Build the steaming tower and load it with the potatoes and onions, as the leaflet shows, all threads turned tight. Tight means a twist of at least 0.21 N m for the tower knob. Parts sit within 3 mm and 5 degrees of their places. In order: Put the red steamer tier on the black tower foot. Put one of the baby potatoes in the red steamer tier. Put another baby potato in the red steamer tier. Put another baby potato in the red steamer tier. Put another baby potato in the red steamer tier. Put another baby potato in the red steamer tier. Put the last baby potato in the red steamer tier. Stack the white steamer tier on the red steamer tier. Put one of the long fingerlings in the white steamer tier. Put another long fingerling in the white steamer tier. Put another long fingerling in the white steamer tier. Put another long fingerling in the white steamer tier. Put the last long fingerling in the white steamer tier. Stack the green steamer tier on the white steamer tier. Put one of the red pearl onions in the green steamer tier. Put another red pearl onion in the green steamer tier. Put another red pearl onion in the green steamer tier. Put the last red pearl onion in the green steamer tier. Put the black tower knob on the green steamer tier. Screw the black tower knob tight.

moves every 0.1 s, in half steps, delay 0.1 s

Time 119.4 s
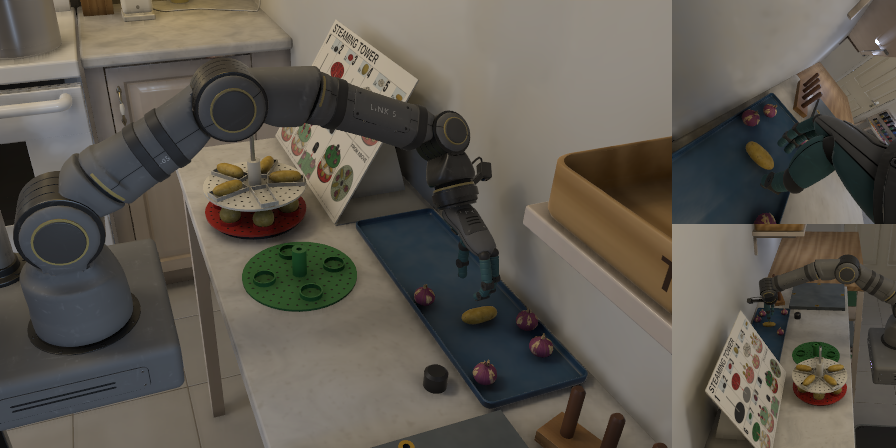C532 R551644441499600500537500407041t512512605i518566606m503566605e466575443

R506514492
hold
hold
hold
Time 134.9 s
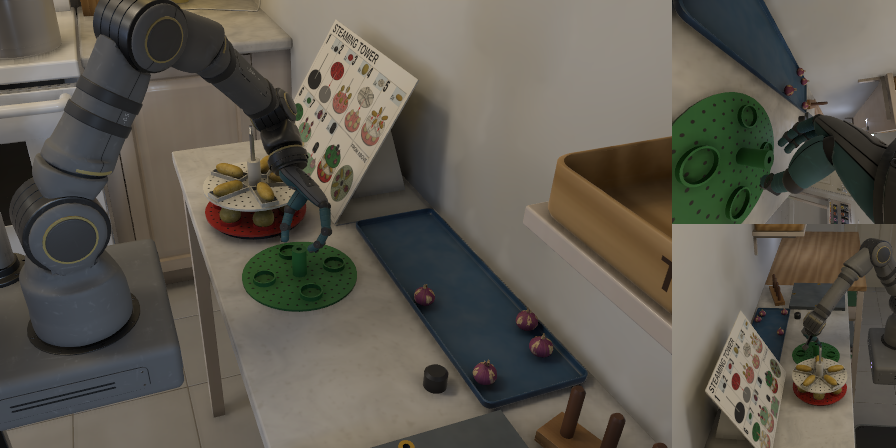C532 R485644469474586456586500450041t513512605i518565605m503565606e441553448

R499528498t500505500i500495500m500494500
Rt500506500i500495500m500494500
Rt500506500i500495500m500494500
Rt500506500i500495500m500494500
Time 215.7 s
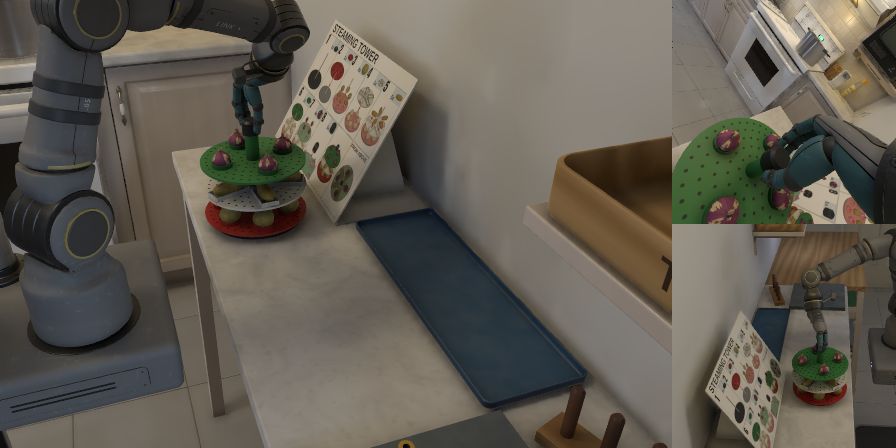C532 R462612515501600500434501576033t513517605i518562605m503562605e427547445

R501500497501376502500
R499500498500396500500
R499498498500434500500
hold
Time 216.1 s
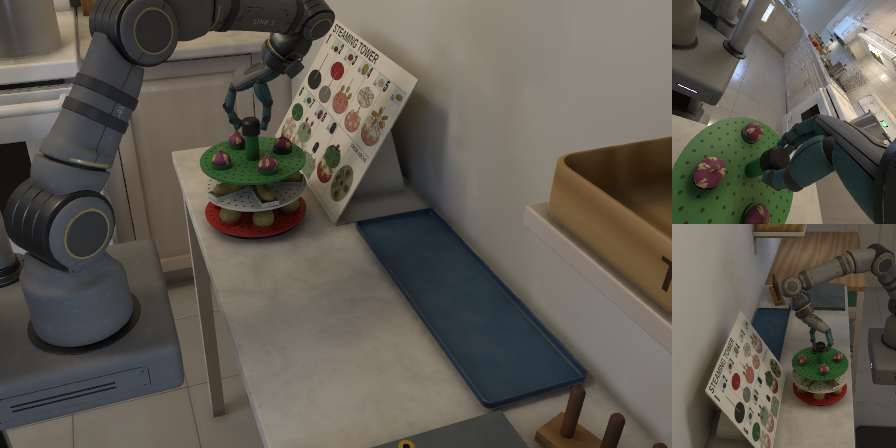C532 R462612515500600500400500510033t513517605i518562605m503562605e436556458

R501498497
hold
R501500497500500500500
hold
Rt499504500i500498500m500497500
R501498497500498500500t499506500i500496500m500495500
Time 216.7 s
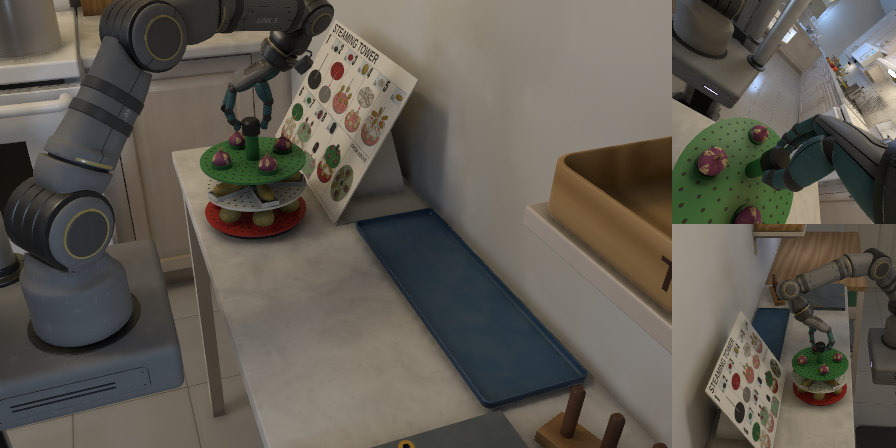C532 R462612515500600500400500495033t513517605i518562605m503562605e437558460

Ri500496500m500495500
R500498500500496500500t500500499i500496500m500495500
Ri500501500m500495500
R500500500500500500500t500507499i500498500m500499500
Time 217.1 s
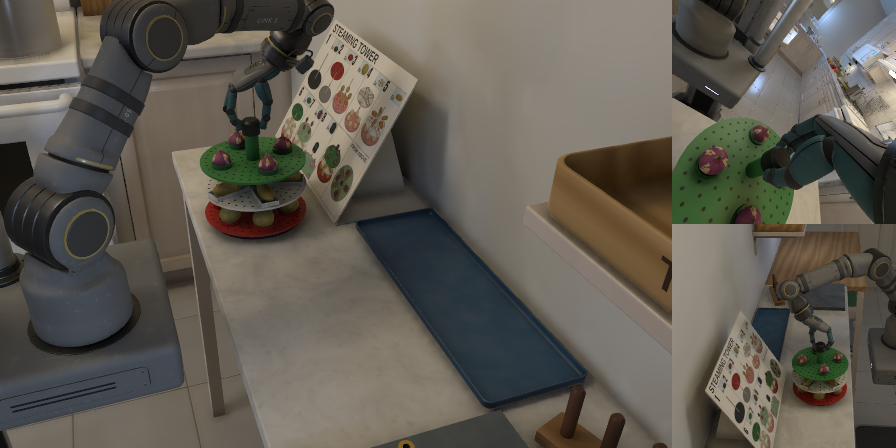C532 R462612515500600500400500494027t513519605i518559605m503557606e437558461

R501500497500508500500t500514498i499495499m500498499
R501500497500532500500t500516497i499493498m500498498
R501498497500558500500i499493498m500497498
R499498498500592500500t501516496i500492498m500495498
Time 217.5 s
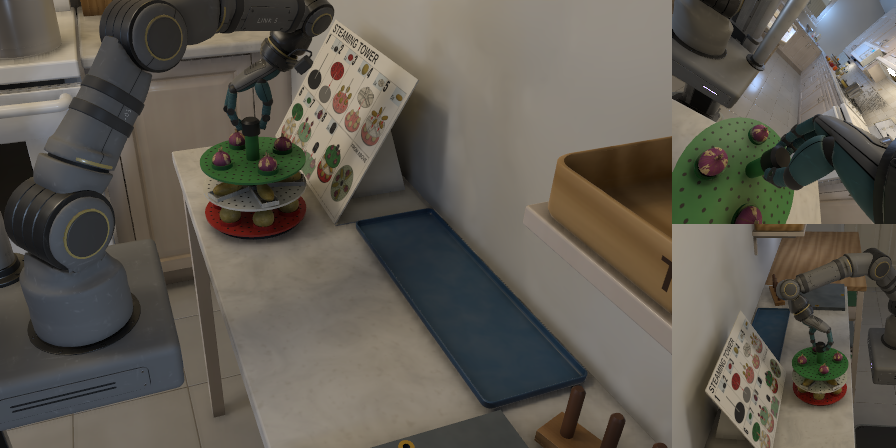C532 R462612515500600500400500499025t513520605i518558605m503557605e437558460

R500498500500618500500i500492498
R500498500500634500500t502517496i500491498
R502498499501638502500t502518495
R501498497502638499500
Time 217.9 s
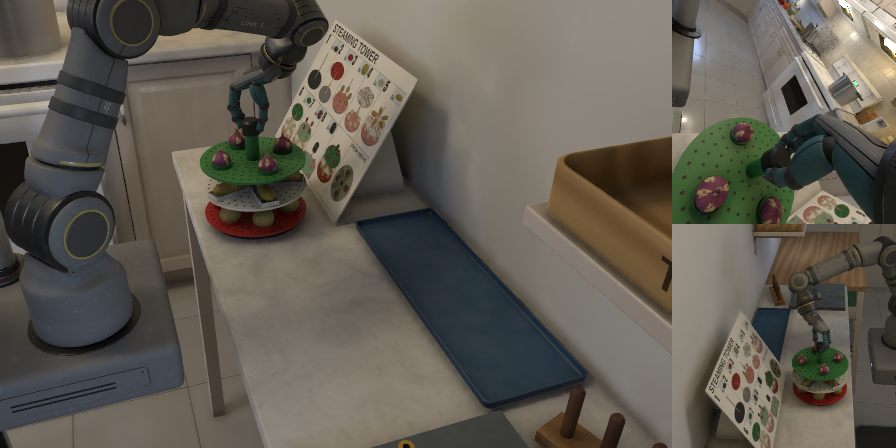C532 R462612515500600499419501558025t512520605i518558605m503557605e430549449

R501498497502638499500
R501498497500632500500
R501500497500624500500
R501500497500614500500
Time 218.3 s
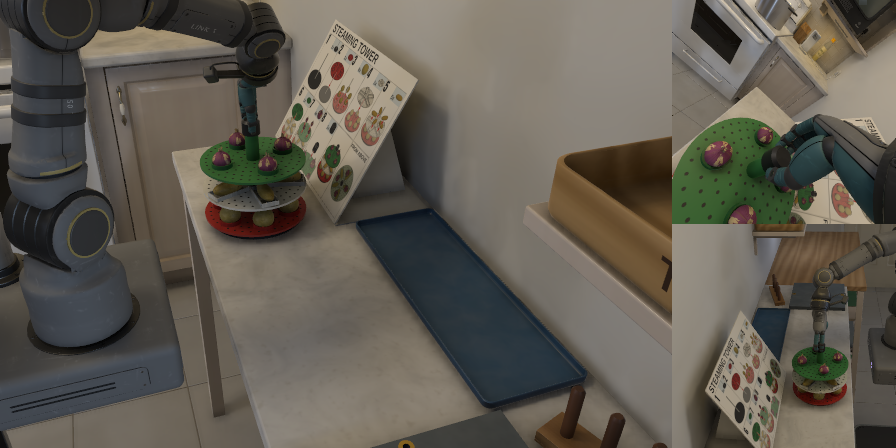C532 R462612515500600499488501599024t512521604i518558605m503558605e418543433

R501500497499604498500
R502500499499598498500t503515496i499489497m501493498
R502500499499598498500
R501500497499602498500
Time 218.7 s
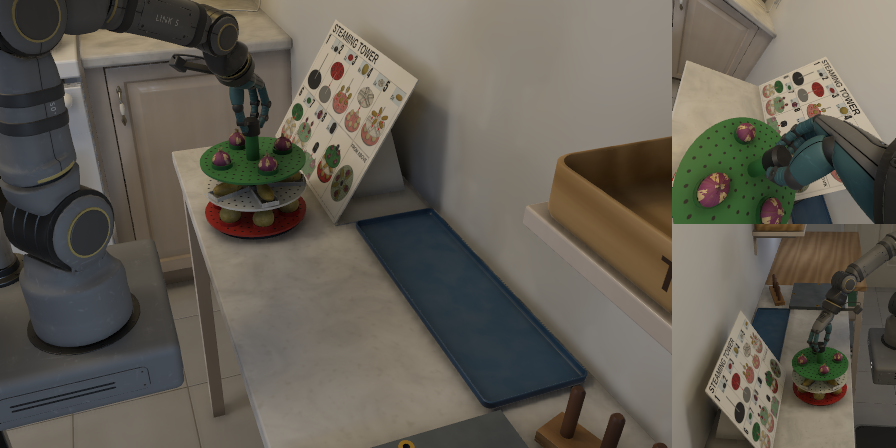C532 R462612515499600499550501586024t512522604i519559605m503558605e413542427

R501498497499608498500
R503498497499620498500
R504498499499630498500
R504498499499638498500
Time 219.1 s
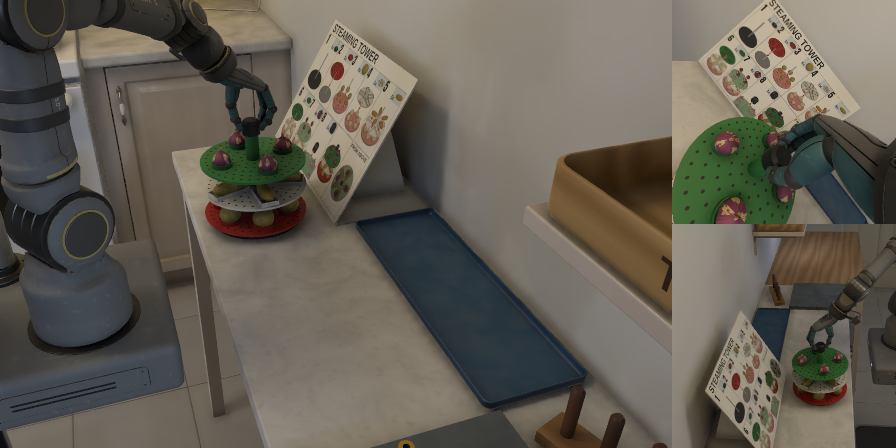C532 R462612515498600500592501540024t513522604i519559605m504558605e413543431

R501498497497640499500
R501498497497642499500
R501498497497640499500
R501498497497640499500
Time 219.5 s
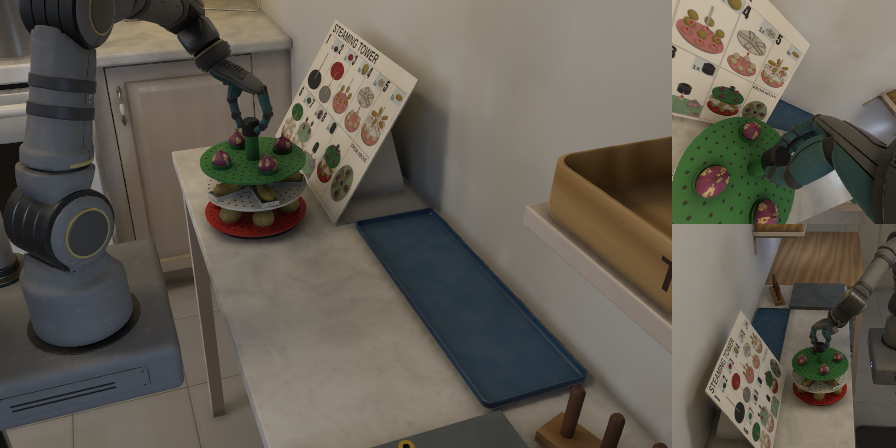C532 R462612515499600501591501459024t514522605i519559605m504558605e422547448

R501498496498634501500
R501498496498618501500
R501498496500594500500
R499498496499556498500
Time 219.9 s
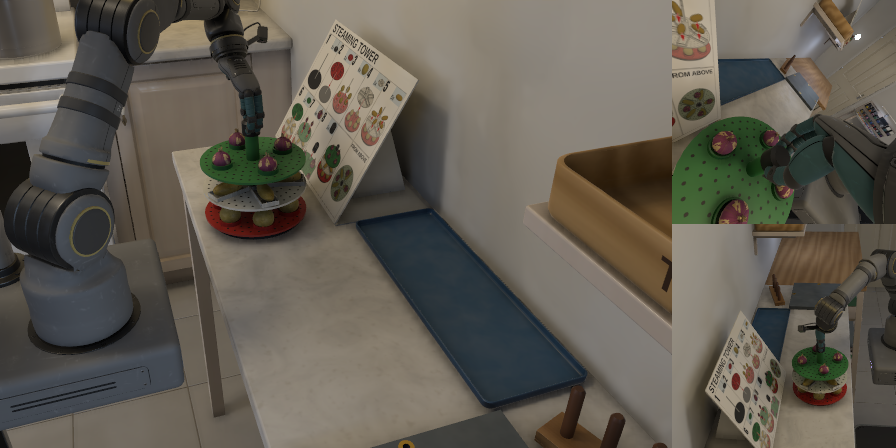C532 R462612515499600500534500406024t514521605i519558605m504557605e430557463

R499498496500526500500
hold
hold
Rt500516496i499491498
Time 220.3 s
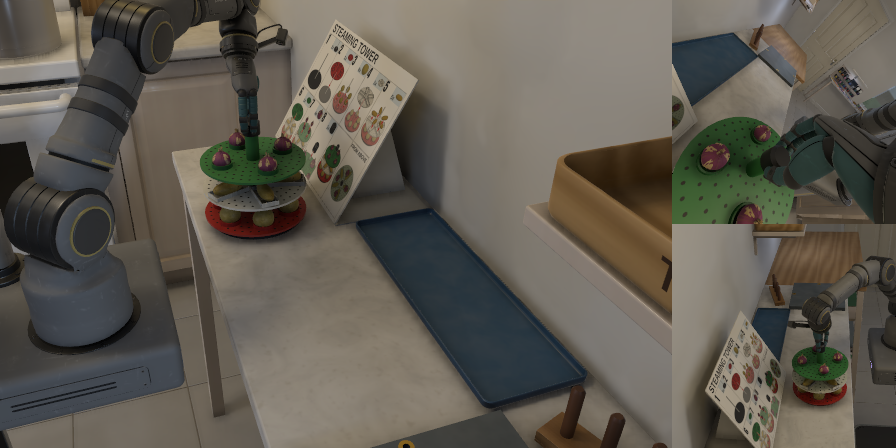C532 R462612515500600500509500400024t514521605i519558605m504557605e432560467

R499498496500500500500t500508498i499496499m500497499
R499498496500498500500t500499500i500501500m500501500
R499498496500478500500
R501498497500448500500t500499500i500502500m500502500
R501498497502410499500t500499500i500502500m500503500
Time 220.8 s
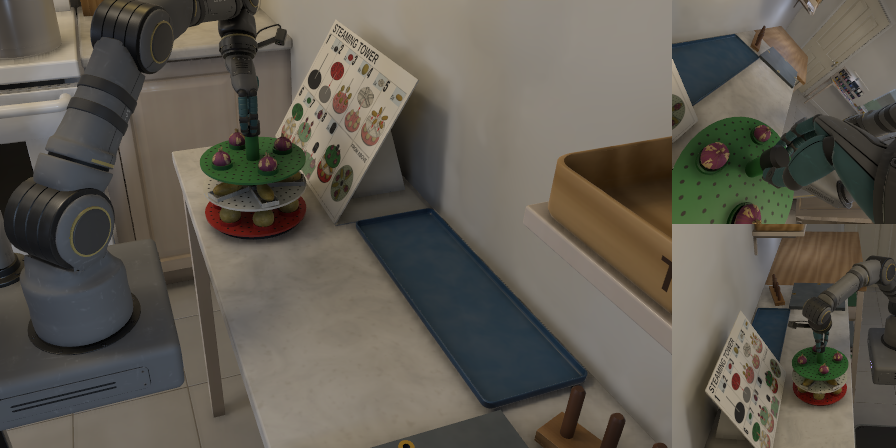C532 R462612515500600500515500401028t515518605i519560605m504558605e432560466

R501498497502382499500t499498500i500503500m500504500
R501498496500366500500t499497500i500502500
R501498496500362500500t499498500i500501500
R501498497500360500500
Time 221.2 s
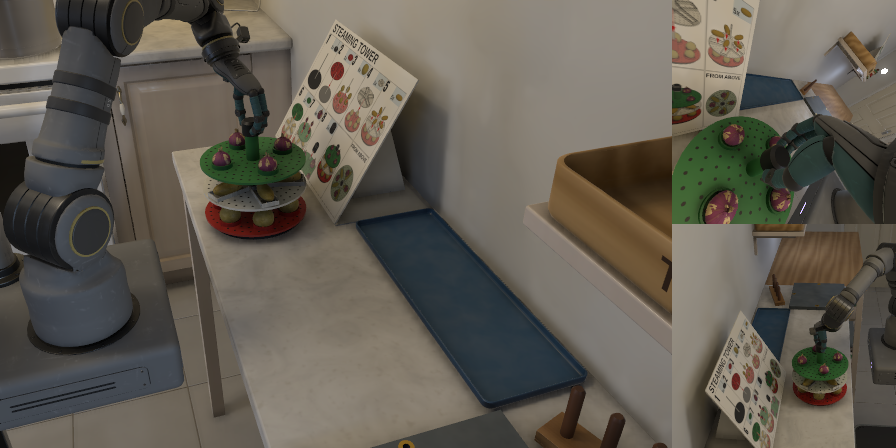C532 R462612515500600500574500433033t514516605i519562605m504561605e426552457

R501498497500360500500i499500500
R501498497500360500500t499500500
R501498497502364499500
R502498499502372499500
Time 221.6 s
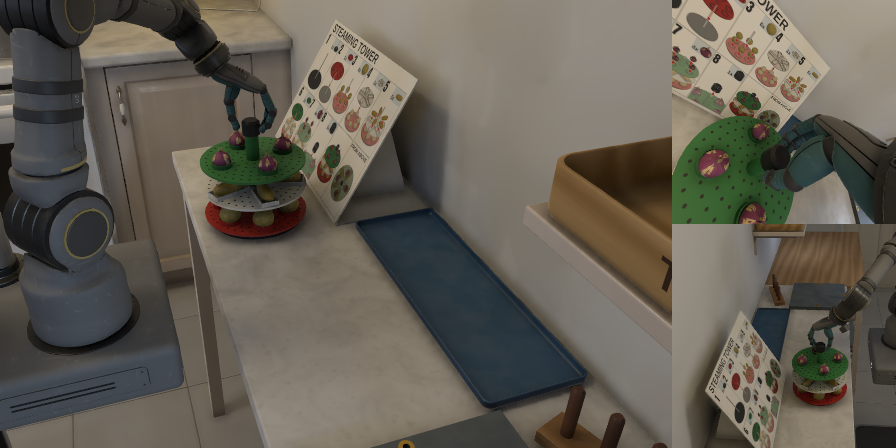C532 R462612515499600499599501510034t513516605i518562605m504562605e417544439

R502498499502382499500
R504498501502390499500
R504498501502398499500
R504498501502402499500
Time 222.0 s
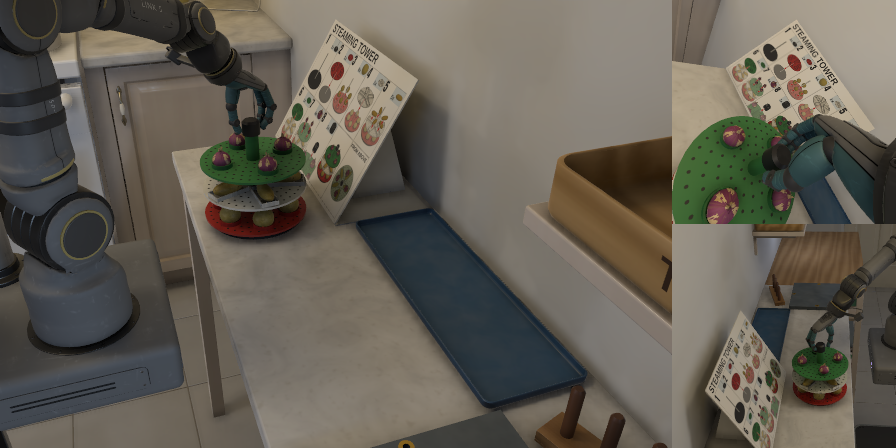C532 R462612515499600499569501572034t513516605i518563605m504562605e411542428

R504498501500400500500i500499500
R503498501500394500500
R501498502502388499500
R501498502504378501500
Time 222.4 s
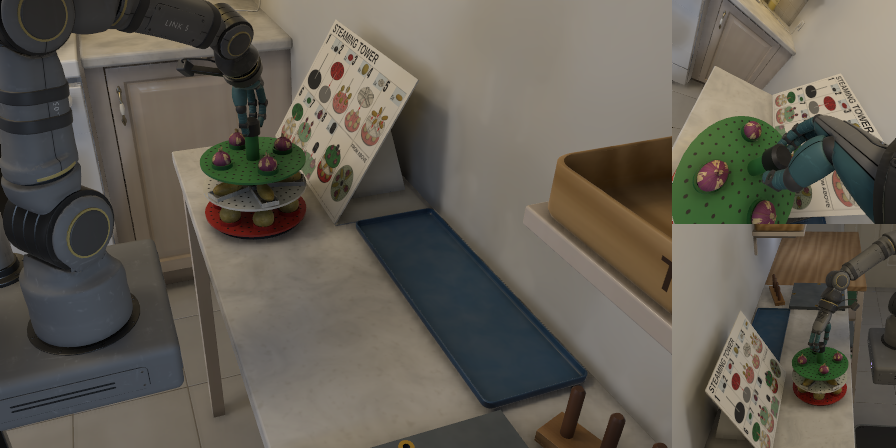C532 R462612514500600498517502599034t513516605i518562605m504562605e415542428

R501498502503368501500
R503498501503362501500t500501500
R503500501503360501500e566540599
R502500499503360501500
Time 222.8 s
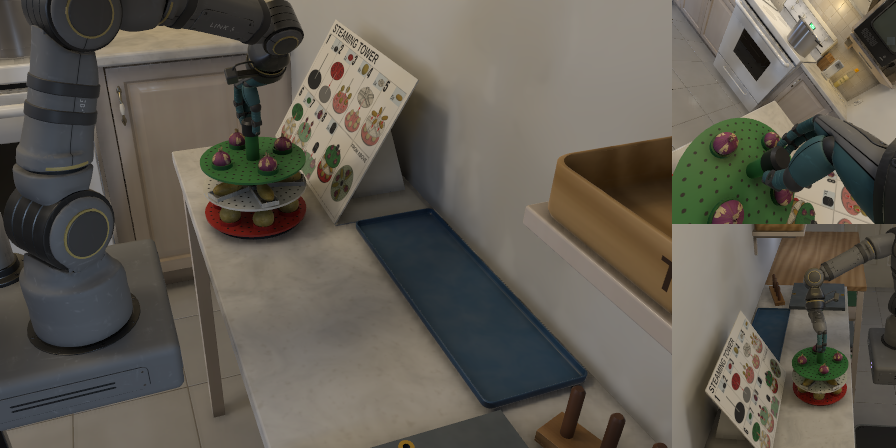C532 R462612515500600499443501582034t513516605i518562605m504562605e424545441

R499500498500362500500
R499500498500376500500
R499500498500398500500
R499498498501434502500
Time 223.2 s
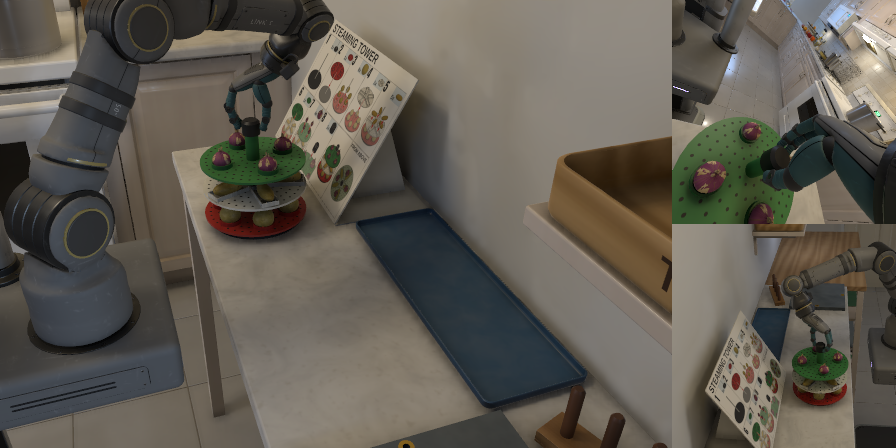C532 R462612515500600500401500516033t513517605i518562605m504562605e434554456

hold
hold
hold
hold
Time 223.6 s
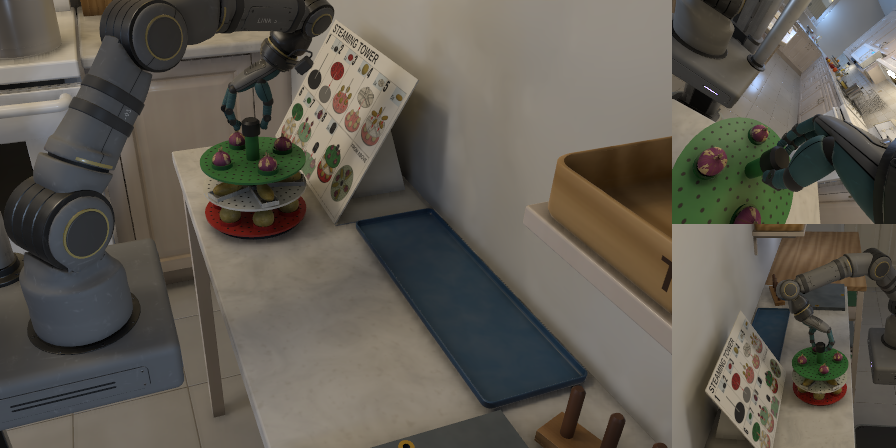C532 R462612515500600500400500495033t513517605i518562605m504562605e437558460

R501500497500498500500t500504500i500497500m500497500
Rt500506500i500495500m500495500
R501500497500496500500i500495500m500495500
Rt500500499i500495500m500495500
R500500500500500500500i500500499m500495500
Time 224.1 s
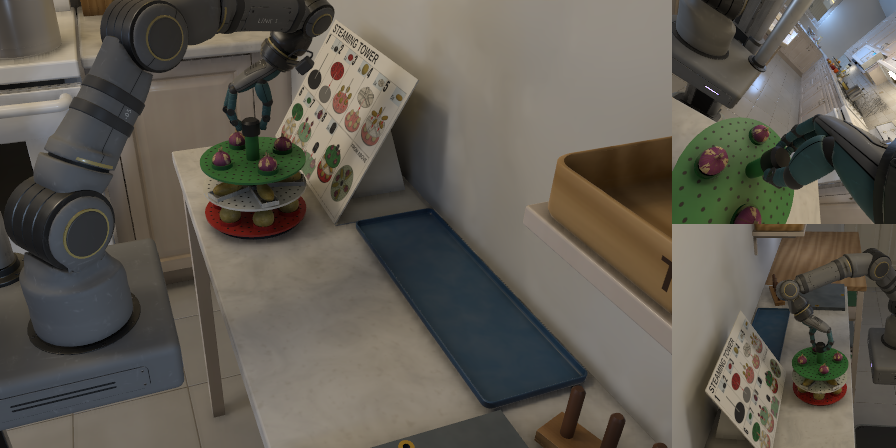C532 R462612515500600500400500494027t513519605i518559606m504558605e437558461

R500500500500508500500t500507498i500497499m500499499
R502498499500530500500t501518496i500491498m500497498
R502498499500556500500t502526493i500486496m500495497
R501498497500584500500t502524493i499486496
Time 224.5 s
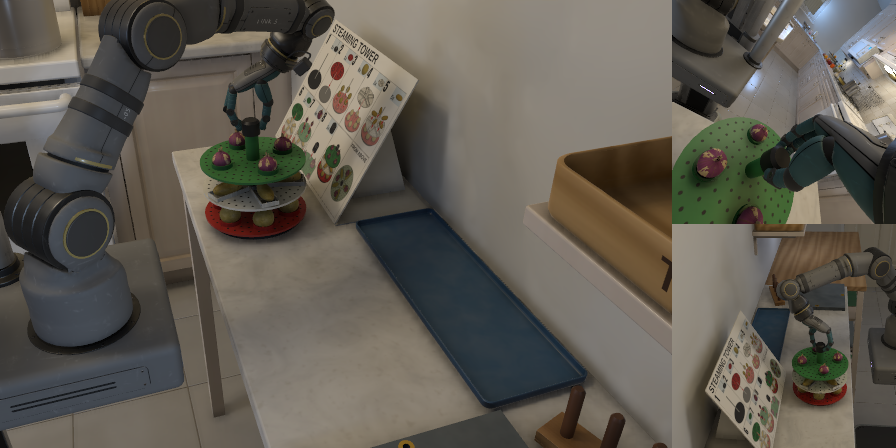C532 R462612515500600500400500503025t513520604i518558605m504557605e437558460

R501498497500604500500m500493498
R501498497500616500500t502524492i499485495
R501498497500620500500m500492497
R501498497500620500500
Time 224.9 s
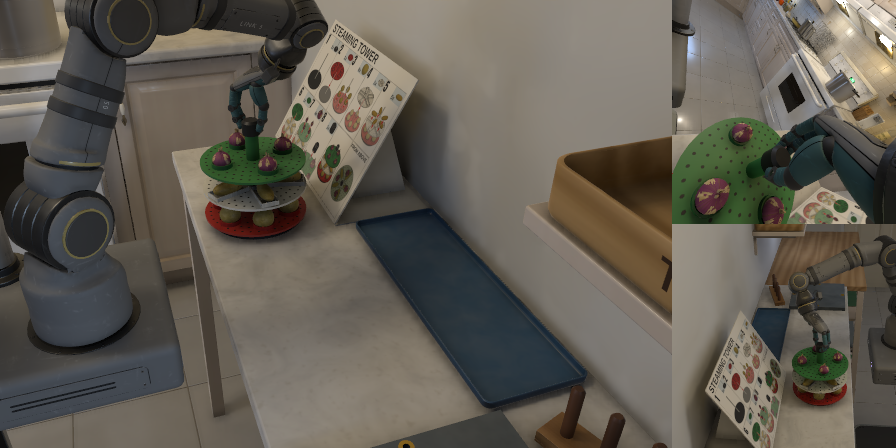C532 R462612515500600500420500560024t513521604i518557605m503557605e431550450

R501498497500620500500t503525491
R501498497500620500500
R501500497500620500500
R501500497500614500500
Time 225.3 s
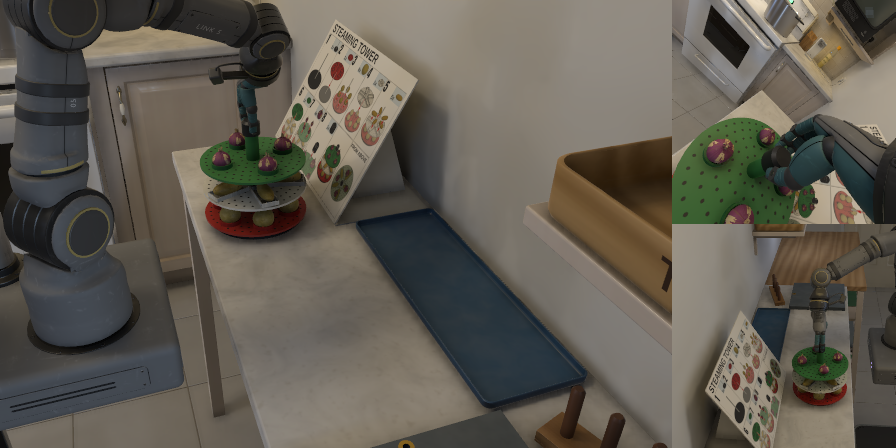C532 R462612515500600500480500598023t512522604i519557605m503557605e421544437

R501500497499608498500
R501498497499600498500
R501500497499596498500t504523493i498483495m501490497
R501500497500594500500
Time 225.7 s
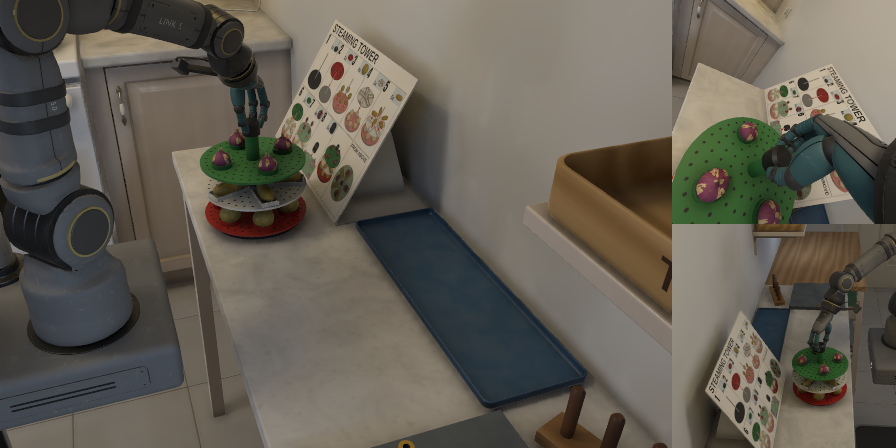C532 R462612515499600500543501590023t512522604i519558605m503558605e414542427

R501500497500598500500
R501500497499604498500
R503500497497612499500
R503500497497616499500
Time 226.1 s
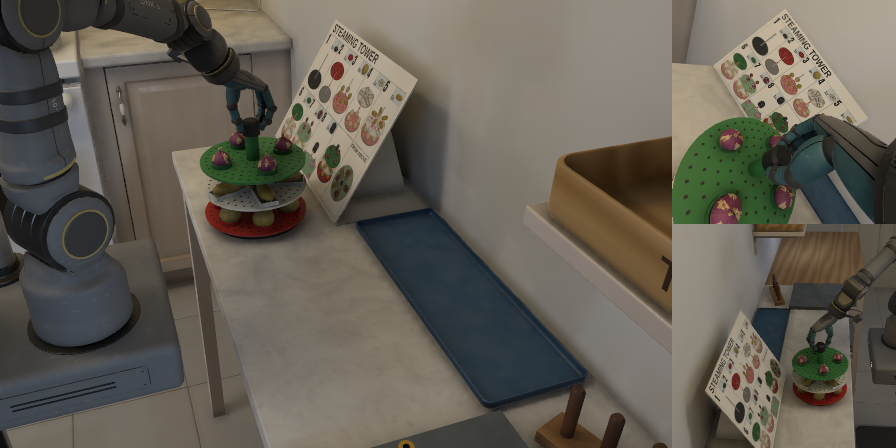C532 R462612515499600500586501551023t512523604i519559605m504558605e412542428

R503500497499602498500
R503500497499578498500
R503500495497546499500t506523492m500489496
hold
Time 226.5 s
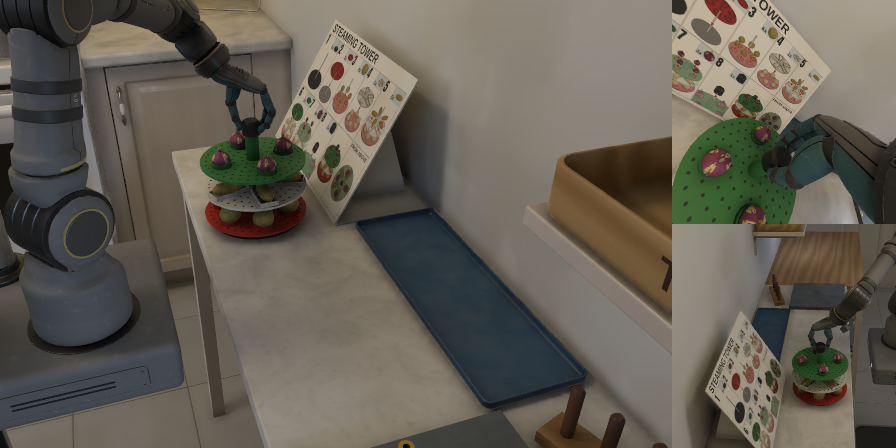C532 R462612515500600501600500498023t510522604i519558605m504558605e417543438

hold
hold
R501500496498528501500t508524491
R501500496498554501500
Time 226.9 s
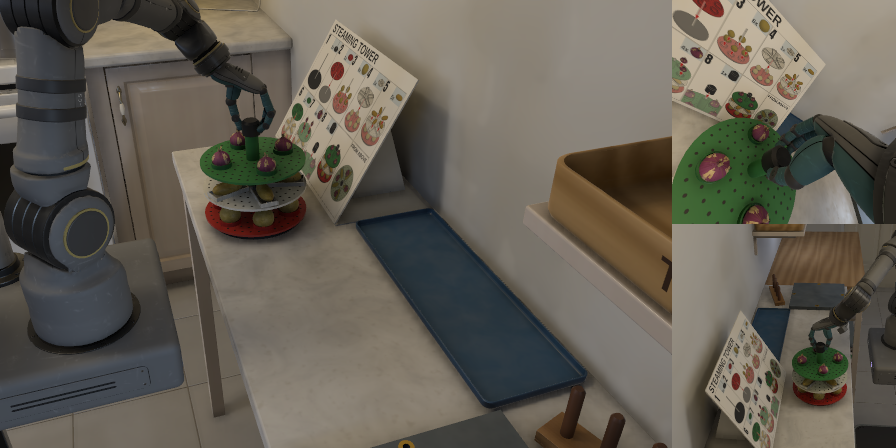C532 R462612515500600501600500493023t510522605i519558605m504558605e418544440

R501500496498578501500
R501500496498584501500t509523491
R501500496498580501500
R501498497498566501500
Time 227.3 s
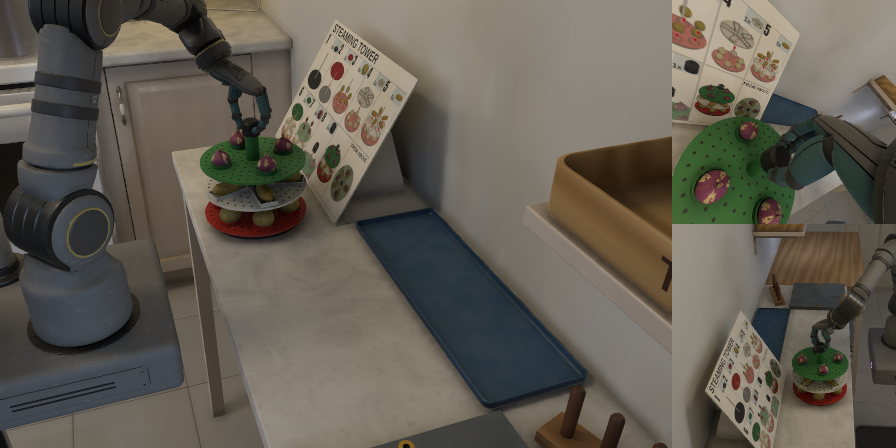C532 R462612515500600501588500452021t509523604i519558605m503556605e422547448

R501498497498542501500t512523492i497482494m500493497
hold
Rt514523492
R501498497
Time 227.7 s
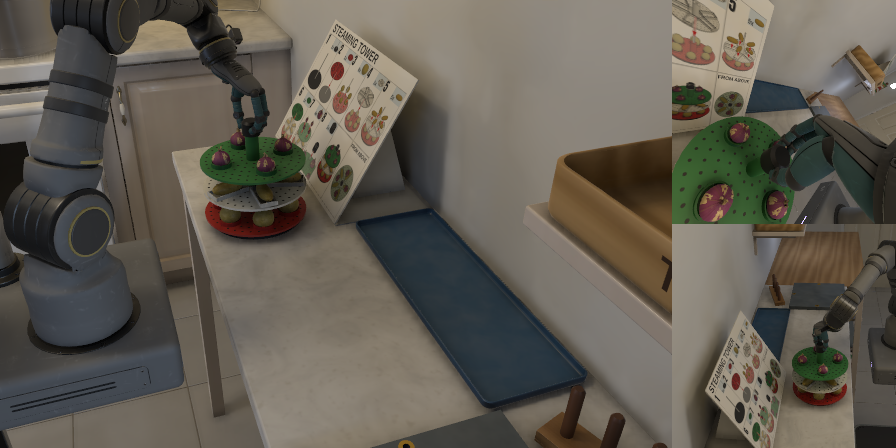C532 R462613515500600500575500433021t508523604i518557605m503555604e425550455

Rt515524491i498483494
Rt511518494i499487496m500495498
Rt504506499i500496499m500498499
Rt500499500i500501500m500501500
Rt500499500
Rt501498500i499502500m500502500
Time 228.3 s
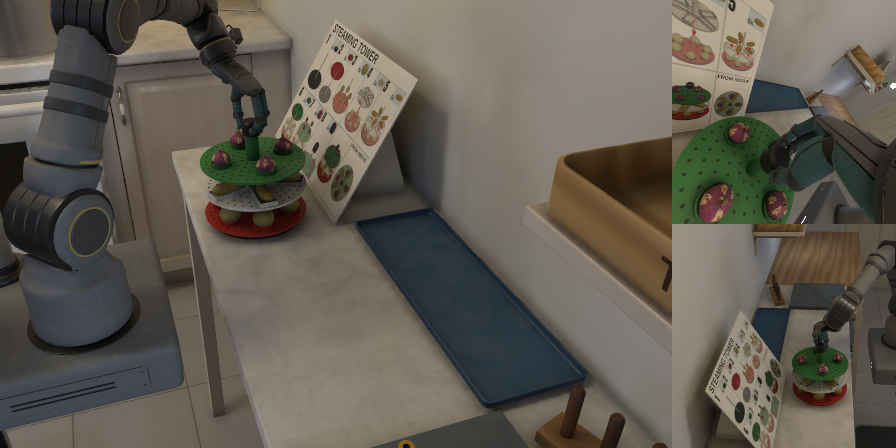C532 R462612515500600500574500433023t507522604i519558605m503556604e425550455

Rt501498500i500502500m500503500
Rt502494500i500505500m500506500
Rt504488501i500511500m500511501
Rt504486501i500513500m500514501
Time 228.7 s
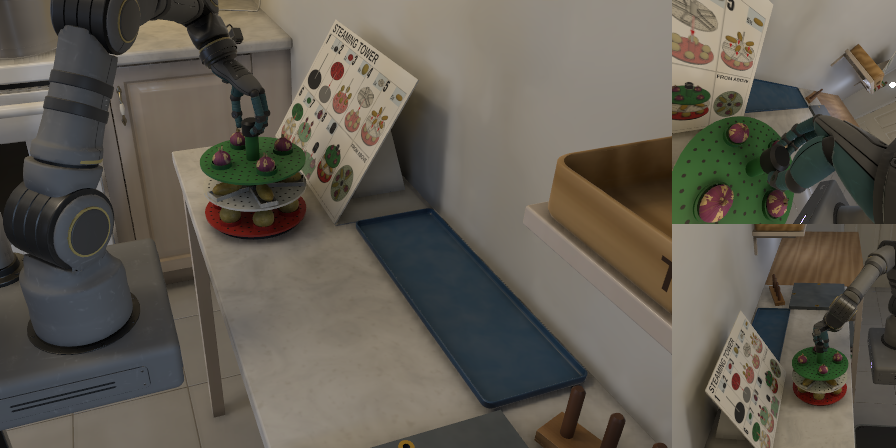C532 R462612515500600500574500433031t508518604i518562605m503561605e425550455

Ri500509500
Rt502495500
hold
hold
hold
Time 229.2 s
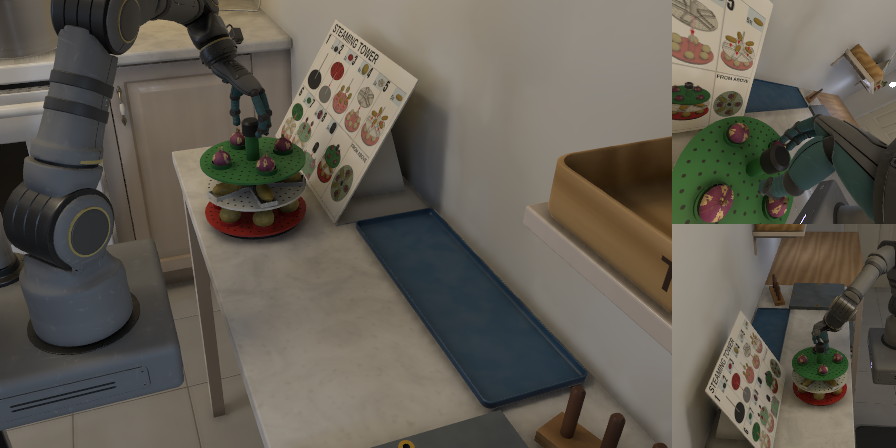C532 R462612515500600500574500433055t512506605i518573606m503573605e425550455

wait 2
R501494497
R501470497
R498446494
R491426478
R479420458
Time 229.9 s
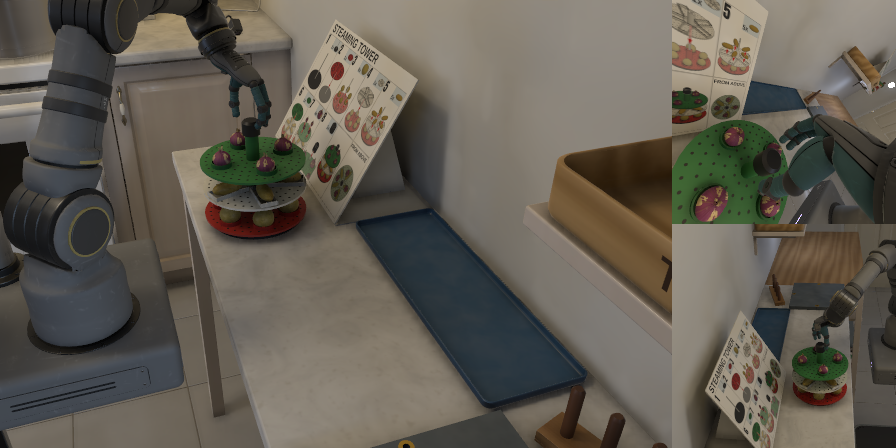C532 R461607514500600500574500433055t512506605i518573606m503573605e425550454

R468422439
R463430430500502500500
R467444435
R476458449
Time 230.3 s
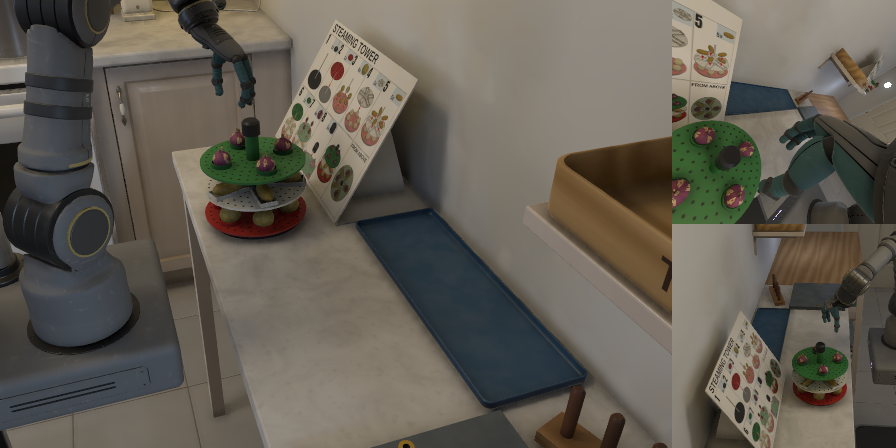C532 R456594505500600500574500432055t512506605i518573606m503573605e420545445

R486476469
hold
hold
hold
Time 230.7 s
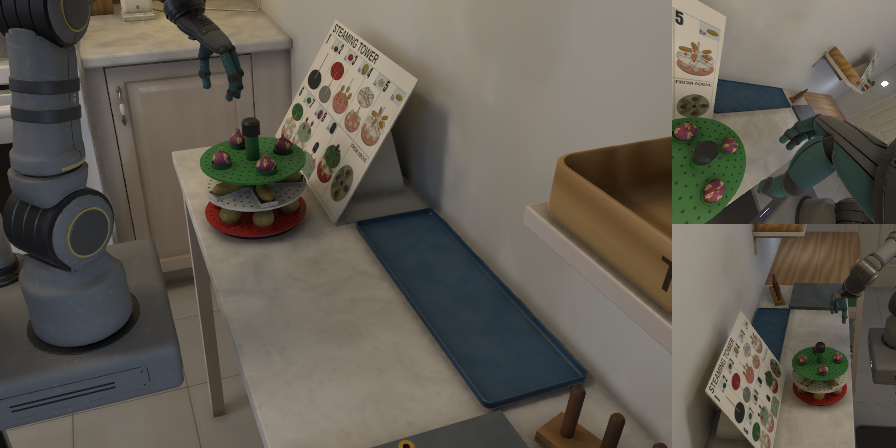C532 R453590499500600500573500432055t512506605i518573606m503573605e416543438

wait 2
R512514517t501505500i499496500m500495500
R524532537
R537550558i500496500m500495500
R542558567t500504500i500495500m500495500
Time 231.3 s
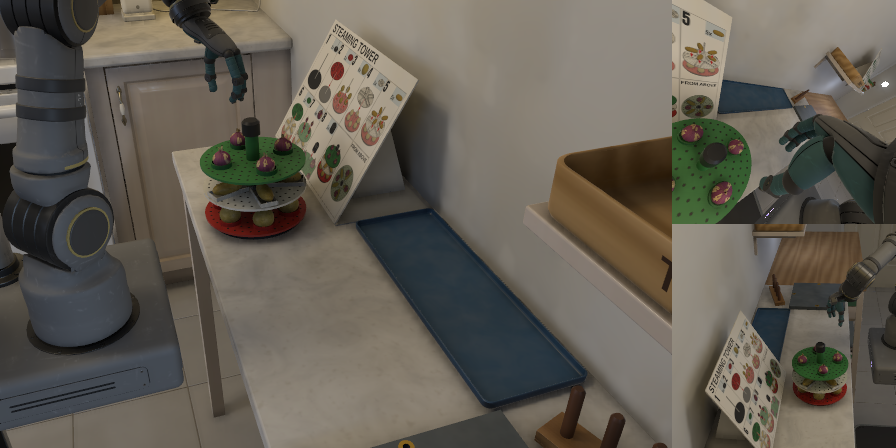C532 R455593503500600500573500432047t513510605i518570606m503569606e418544441

R539564563t500500499i500500499m500499500
R534566554t500507499i500496499m500497499
R521562533t500501500i500498500m500499500
R511554515t500505500i500496500m500497499
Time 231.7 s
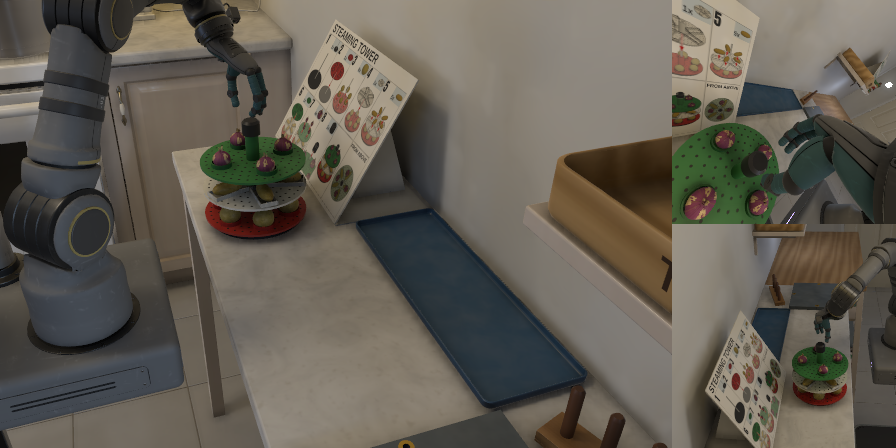C532 R461604514500600499573500432040t513513604i518567605m503566605e424549452

R505542503t501513498i500491499m500495499
R501530497t500499500i500500501m501500500
R501518497i500502501m500501501
Rt499493501
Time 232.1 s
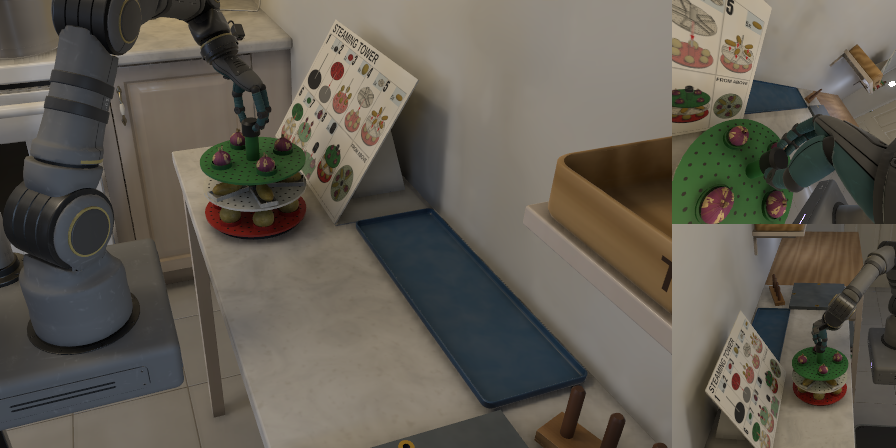C532 R462611515500600500573500432032t513518604i518562605m503563605e425551455

hold
Rt500499501
Rt500501500
Rt500504500i500495500m500497500
Rt500506500i500493500m500494500
hold
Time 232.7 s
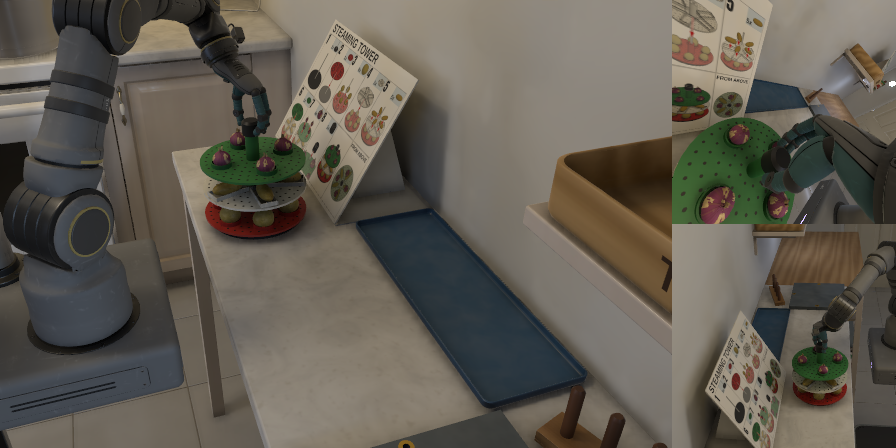C532 R462612515500600500573500432038t513514605i518564606m503564606e425551455

R502498499500502500500t500505500i500493500m500494500
Rt500505500i500493500m500494500
Rt500500499i500498499m500494499
R501500497t501505499i500494498m500498499
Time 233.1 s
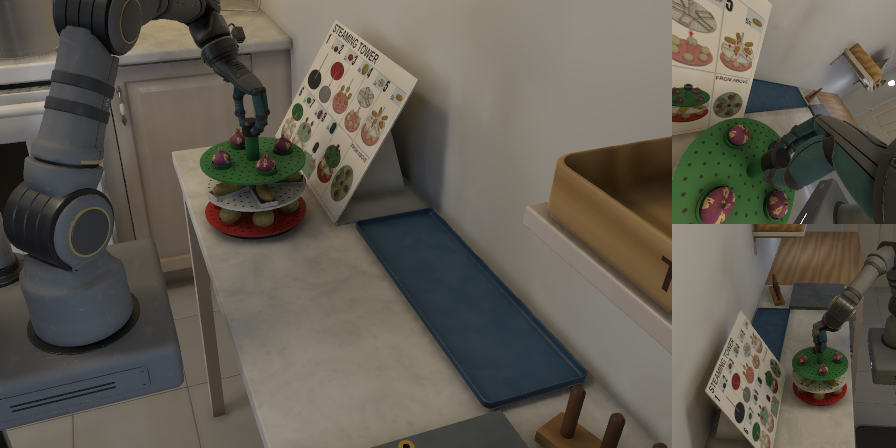C532 R462612515500600500573500432027t512518605i518558606m503558606e426551456

Rt501515496i499488496m501496498
R502500499500496500500t502524493i499483495m501494497
R500498500500484500500t503527491i499482494m501492497
R500498500500466500500t503526492
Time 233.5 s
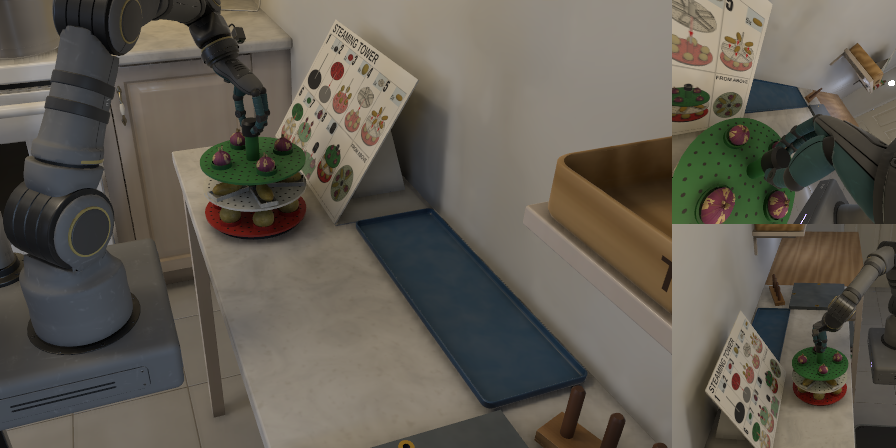C532 R462612515500600500574500432024t512520604i518556606m504556605e426551456

R500498500501436502500t503525492
R500498500501408502500i499482494
R500498500503388501500t500524492
R501498502502380499500
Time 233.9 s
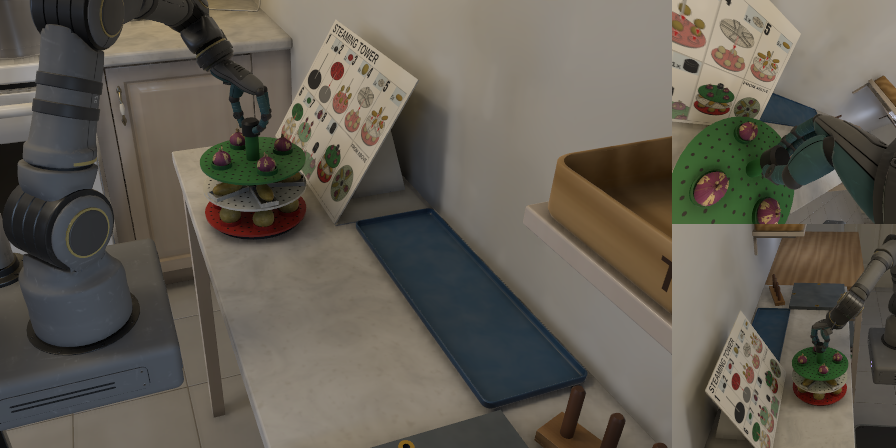C532 R462612515499600500594500465022t518521604i517557606m503555605e423547449

R499498503502378499500t495523492i501480494m500495498
R499498503500380500500
R498498501500384500500t495524492
R498498501500388500500
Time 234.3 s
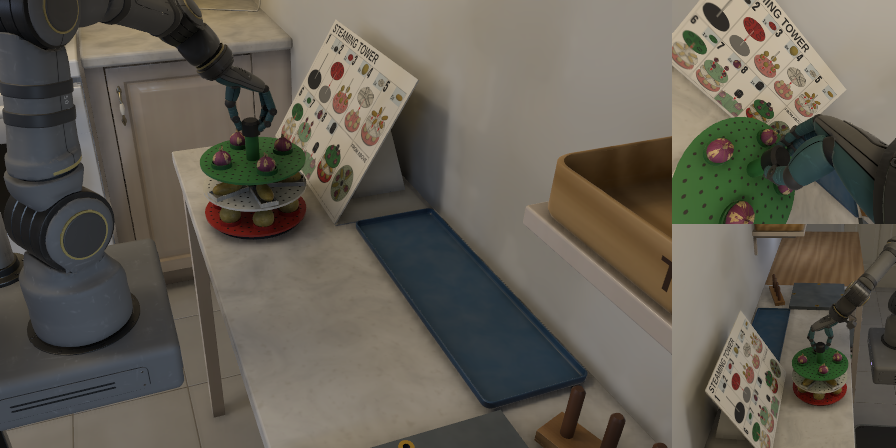C532 R462612515499600500594501535023t513521604i519557606m503556605e415543434

R497498499502394499500t500521493i498482494
R499498498502398499500t503523492i498481493m501491497
R501498497502406499500
R501498497500418500500t505523492
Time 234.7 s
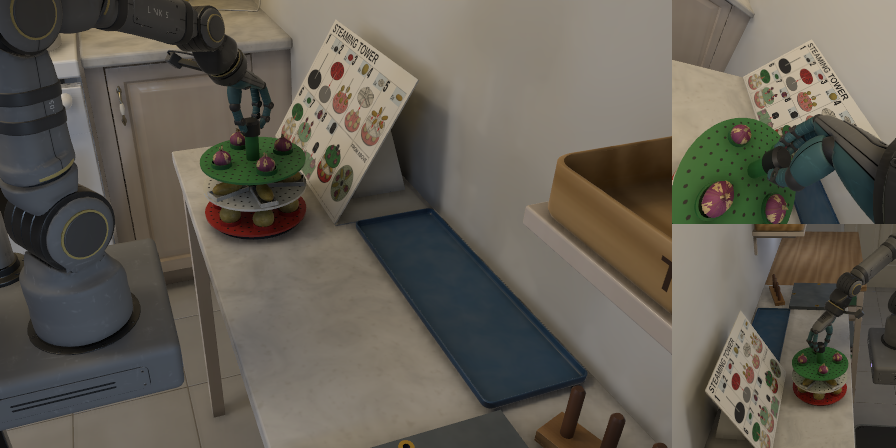C532 R462612515500600500555500583023t509521604i519556606m503557605e411542427

R499498498501436502500
R499498498501460502500
Rt505521493i498484494m500492497
R499498498500494500500t506524492i498482494
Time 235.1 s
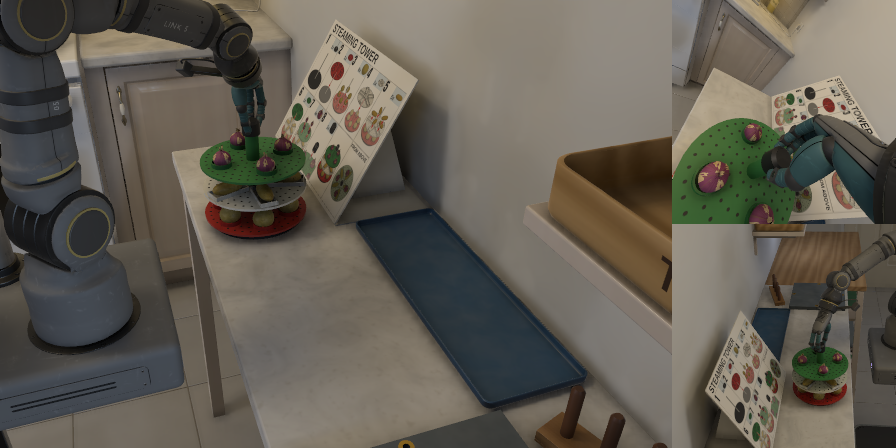C532 R462612515500600500523500597023t510521604i519556606m504557605e414542428

hold
Rt506524492
Rt504515496i498489496m500495498
Rt500503500i499498500m500499500
Rt500499500i500501500m500501500
Rt500499500i501501500m500502500
Rt500498500i501501500m500502500
Rt500498500i500502500m500502500
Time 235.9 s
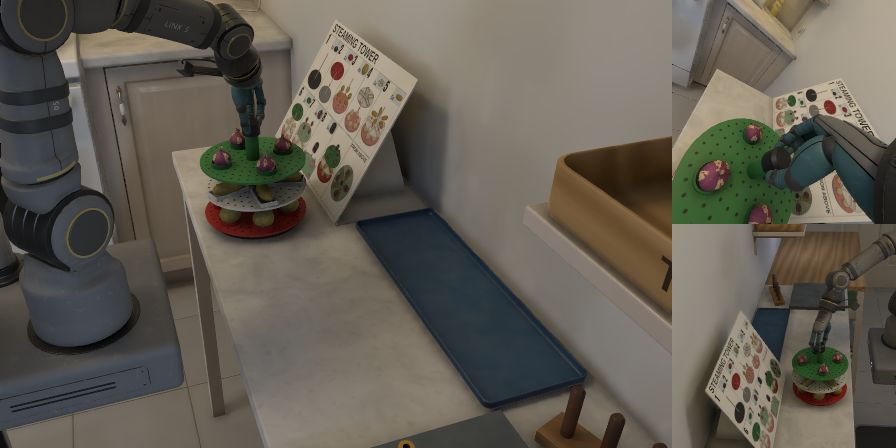C532 R462612515500600500522500598028t510519605i520558606m503559605e414542428

Rt501494499i499507499m500506499
Rt502496500i499506499m500505500
Rt502498500i499504499m500503500
Rt502500500
hold
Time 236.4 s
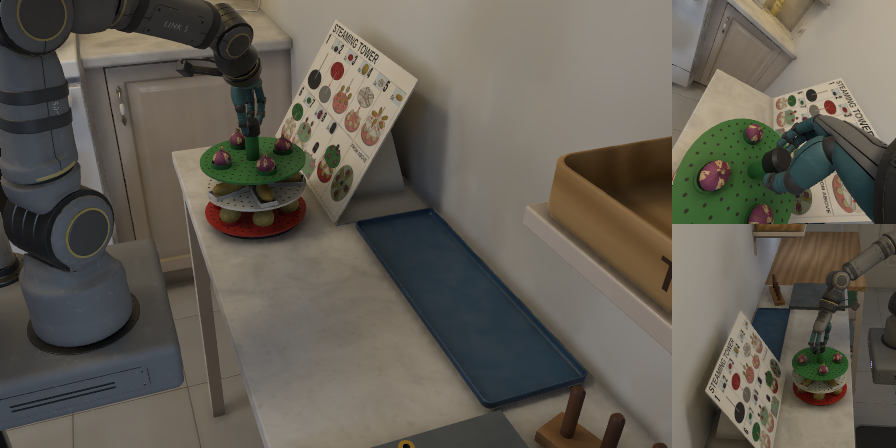C532 R461612515500600500522500598037t512514604i518564605m503564605e414542428

Ri499499500
R502506499
R502518499
R502528499
R502534499
R501534497
